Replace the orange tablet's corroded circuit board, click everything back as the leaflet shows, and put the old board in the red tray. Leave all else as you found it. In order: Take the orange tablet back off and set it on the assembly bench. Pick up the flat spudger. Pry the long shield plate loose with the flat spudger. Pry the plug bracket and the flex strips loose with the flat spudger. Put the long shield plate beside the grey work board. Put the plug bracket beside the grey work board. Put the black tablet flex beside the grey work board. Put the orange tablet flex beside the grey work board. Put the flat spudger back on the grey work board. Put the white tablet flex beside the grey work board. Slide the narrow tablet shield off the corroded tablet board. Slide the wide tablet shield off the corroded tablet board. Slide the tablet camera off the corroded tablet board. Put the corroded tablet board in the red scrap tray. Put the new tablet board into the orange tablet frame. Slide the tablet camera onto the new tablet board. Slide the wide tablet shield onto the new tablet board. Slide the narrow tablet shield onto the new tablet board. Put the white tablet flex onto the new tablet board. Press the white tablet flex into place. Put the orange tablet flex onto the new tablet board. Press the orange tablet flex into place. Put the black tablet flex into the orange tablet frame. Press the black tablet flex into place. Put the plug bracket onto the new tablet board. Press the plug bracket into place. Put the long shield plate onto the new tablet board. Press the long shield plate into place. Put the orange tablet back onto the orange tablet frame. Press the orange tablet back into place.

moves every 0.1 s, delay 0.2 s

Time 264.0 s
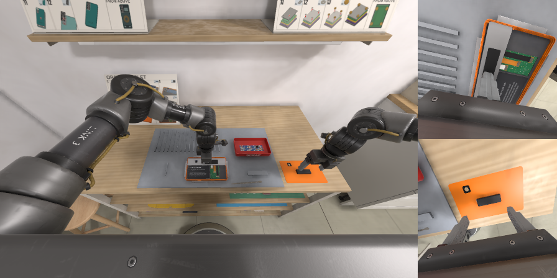C552 R619651318500600500600500500086e651552276 L499664334500600500500500400000e449560326 E500552

hold
L499500499
L499502500
hold
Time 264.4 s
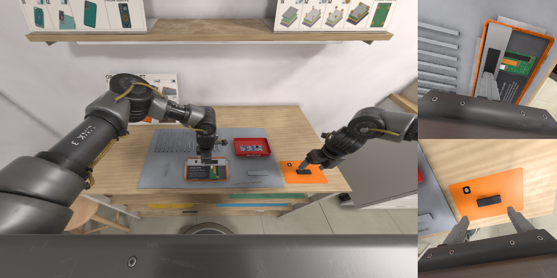C552 R619651317500600500600500500086e651551275 L499663333500600500500500400000e449560325 E500552

hold
R501505502 L500496500
R502511503e497502505 L497490500500500500540
R503520505e495505509 L488482498500497500540
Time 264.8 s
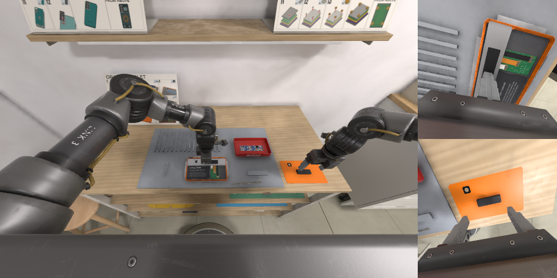C552 R619651317500600500600500500086e651551275 L499664333500600500500500400000e449560325 E500552

R503526506 L476478496500494500540
R503528506 L460479493500491500540
R502525505 L448482492500489500529
R501519503 L441484490500488500500
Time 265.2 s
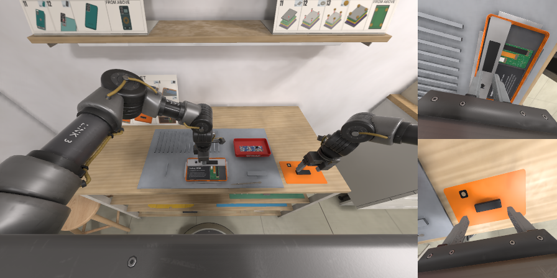C552 R620659319500600500600500500086e649555278 L494659332500600500504500400031e443557326 E500552

R500513501 L440484490500487500500
R500507500 L441484489499487500500
R500504500 L441484489499486500500e444483485
R500502500 L443485489499487500500e444484481
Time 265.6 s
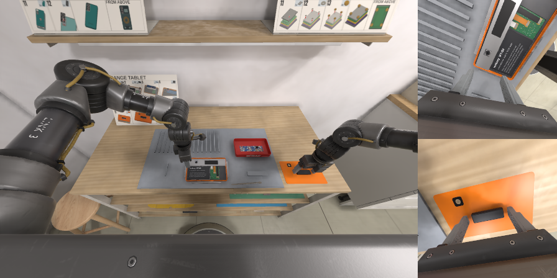C552 R621667320500600500600500500086e647559280 L473652329500600501520501402060e421551325 E500552

R500501500500500500460 L446485491500488500500
R500500499500500500460 L458489493500491501500
R500499500500500500460 L471492495500494501500
R501498500500500500460 L486497498499497501500
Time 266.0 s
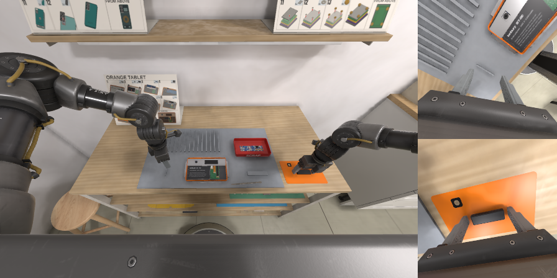C552 R621667321500600500600500500086e647559281 L450645325500600501537500407060e398544318 E500552

R501494500500500500490
R500489500500500500490 L500500500
R500485500500500500490 L500500499500500500500
R500486500e502491497
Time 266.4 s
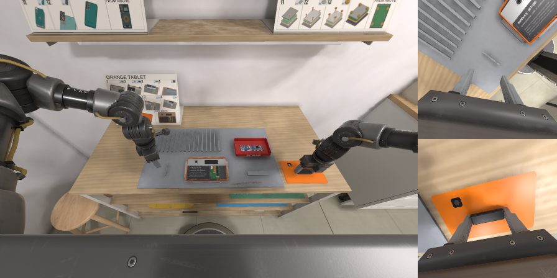C552 R621666320500600500600500500069e647559280 L442643324500600500543500410060e391543315 E500552

R500490500e501492499
R499495500
hold
hold
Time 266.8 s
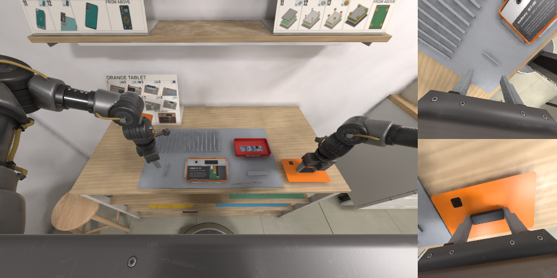C552 R621662321500600500600500500069e648556279 L442643324500600500543500410060e391543315 E500552

hold
hold
R493499500 L500500500
R483499500
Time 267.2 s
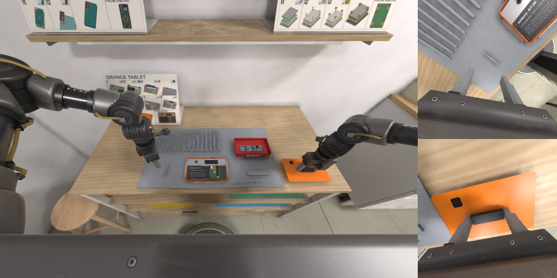C552 R621661321500600500600500500069e648555279 L442643324500600500543500410060e391543314 E500552

R468499501
R455498501
R446497501
R442497501
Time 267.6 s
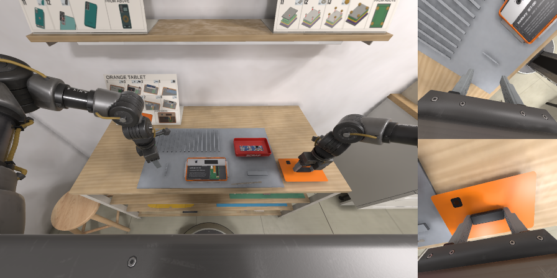C552 R615661321500600500600500500069e646556282 L442643324500600500543500410060e391543315 E500552

R440498501e469503536
R441498501e465501537
R441497501e462502536
R441498501e460505534
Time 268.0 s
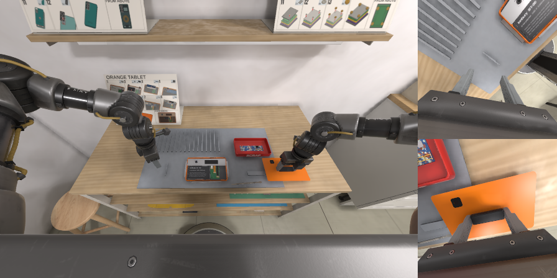C552 R596660321500600500600500500069e636557295 L443643324500600500543500410060e391543315 E500552

R441497501e456504533
R441497501e453504531
R441497501e450502529
R441498501e448502526
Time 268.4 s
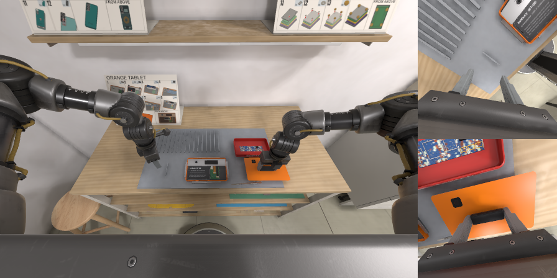C552 R569660322500600500600500500069e620559309 L443644324500600500543500410060e391543315 E500552

R441498501501499501500
R441498501
R441497501
R441497501500500500500
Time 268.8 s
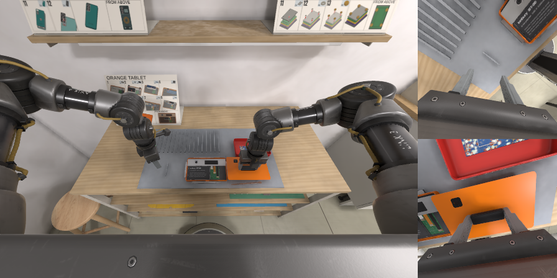C552 R549659322500600499600500500069e600561320 L443644324500600500543500410060e391543315 E500552

R443498501
R445499501
R452502501e452503502
R458504500e458502500
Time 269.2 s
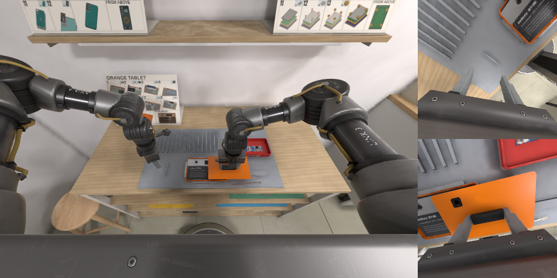C552 R523658323500600500600500501069e578563325 L443644324500600500543500410060e391543315 E500552

R464505500
R469505500
R478504500
R486503500
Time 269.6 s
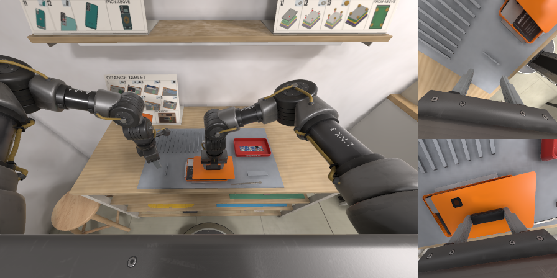C552 R505660323500600500600500501069e560564325 L443644324500600500543500410060e392543315 E500552

R493501501
hold
hold
hold
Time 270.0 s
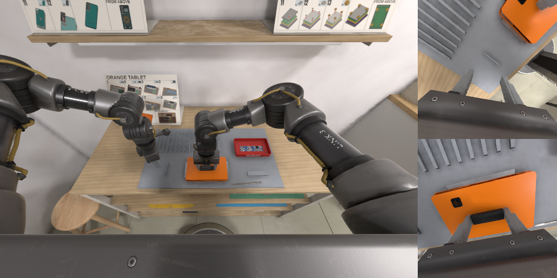C552 R499661323500600500600500501069e553565324 L443643324500600500543500410060e392543315 E500552

R500503500
R500506501
R501508501
R501508500500501500500
